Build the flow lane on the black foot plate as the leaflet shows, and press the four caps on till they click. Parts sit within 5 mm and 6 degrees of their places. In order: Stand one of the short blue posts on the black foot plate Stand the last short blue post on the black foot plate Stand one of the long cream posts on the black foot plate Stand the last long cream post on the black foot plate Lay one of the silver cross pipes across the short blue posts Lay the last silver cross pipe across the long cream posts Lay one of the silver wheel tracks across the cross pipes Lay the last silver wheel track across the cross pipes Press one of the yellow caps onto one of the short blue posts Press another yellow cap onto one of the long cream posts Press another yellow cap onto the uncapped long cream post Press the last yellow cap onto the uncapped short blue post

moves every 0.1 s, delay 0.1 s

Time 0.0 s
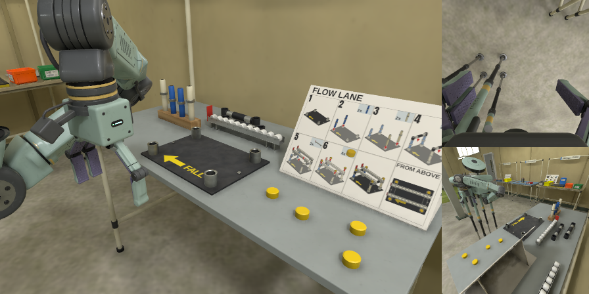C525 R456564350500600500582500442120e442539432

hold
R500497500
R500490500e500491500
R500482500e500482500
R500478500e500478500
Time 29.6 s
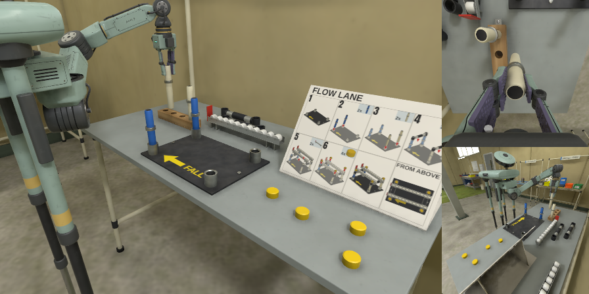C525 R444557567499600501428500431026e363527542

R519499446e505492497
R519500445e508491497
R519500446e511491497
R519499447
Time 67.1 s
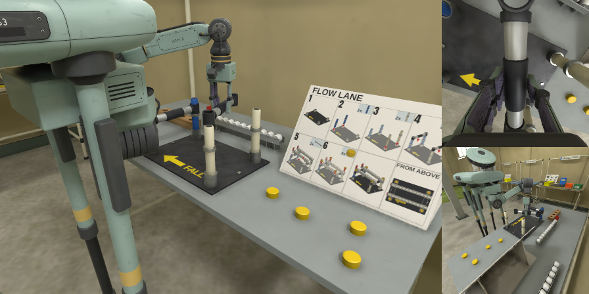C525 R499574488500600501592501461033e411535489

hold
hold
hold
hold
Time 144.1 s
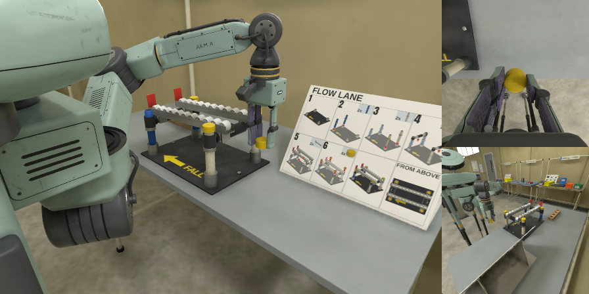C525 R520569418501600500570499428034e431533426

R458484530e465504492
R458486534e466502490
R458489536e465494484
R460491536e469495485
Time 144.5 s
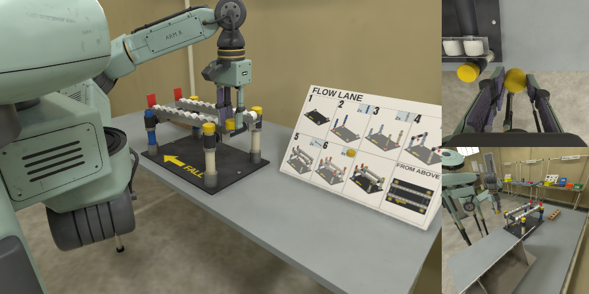C525 R502562431501600499570499428034e416533421

R461493537e475502489
R462495539e478498488
R462498539e479493485
R462498540e484497489
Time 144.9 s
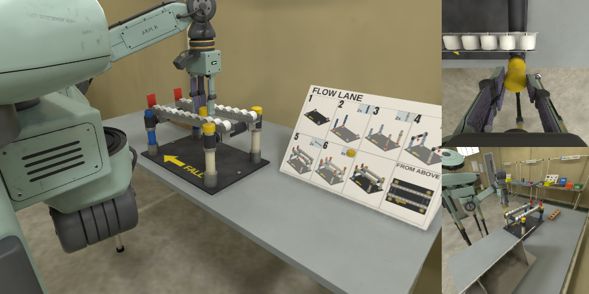C525 R484559447500600499570499428034e406531415

R463499540e489504495
R463501542e492507498
R465501541e495506500
R464501542e498505501
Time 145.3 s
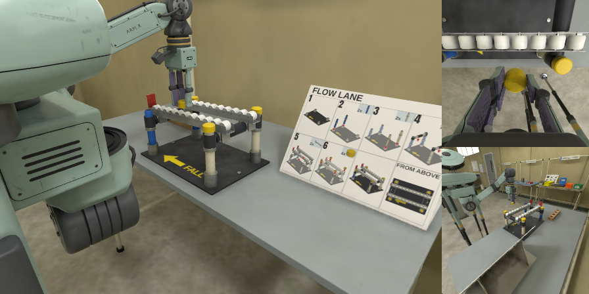C525 R470559462501600499570499428034e403533414

R464502542e501504502
R464502541e504504504
R465502541e508503506
R465502541e511501507
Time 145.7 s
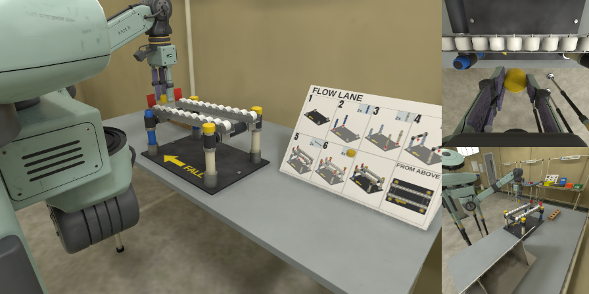C525 R452559482501600499570499428034e404535416

R467503540e515501508
R471502536e518499508
R477504529
R485506519
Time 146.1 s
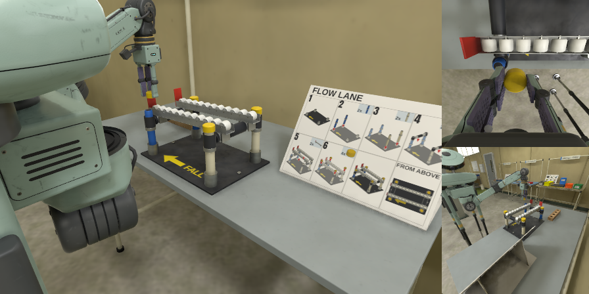C525 R438560497501600499570499428034e412535420

R492506510
hold
R500501501501500500500
hold
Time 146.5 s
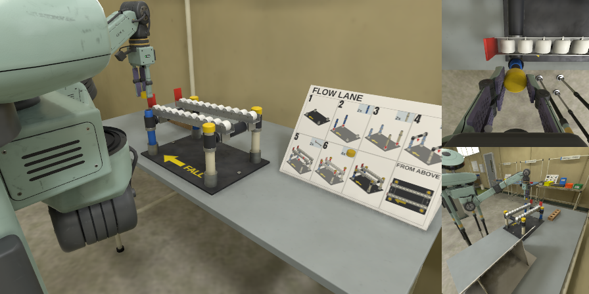C525 R434562501500600500570500428034e412536421

hold
R501510500
R501520500
R501524501
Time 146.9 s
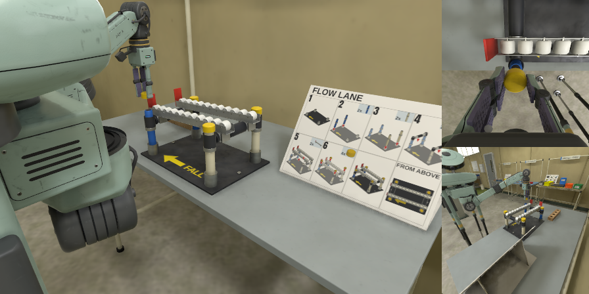C525 R434565501500600500570500428034e410539420

R501521500
R500517500
R500513500e495504499
R500511500
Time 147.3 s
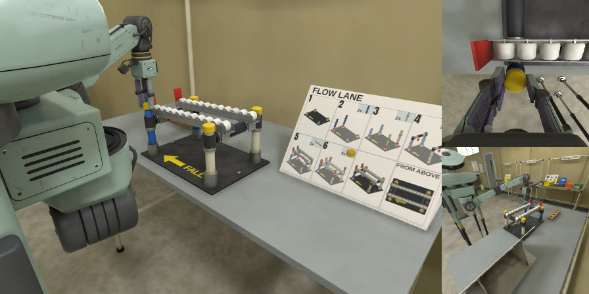C525 R435573501500600500570500428034e407543420

R500510500
R501511500
R501510500
R501505501
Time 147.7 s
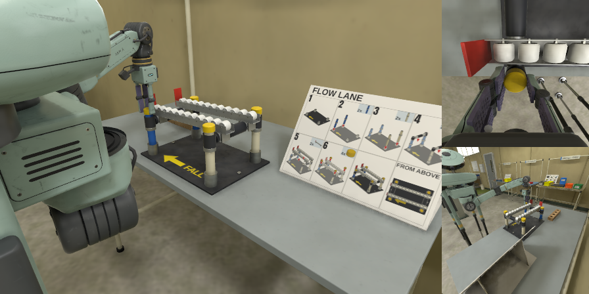C525 R435577501500600500570500428034e406544420

R501502501
R501500501
R500498501
hold
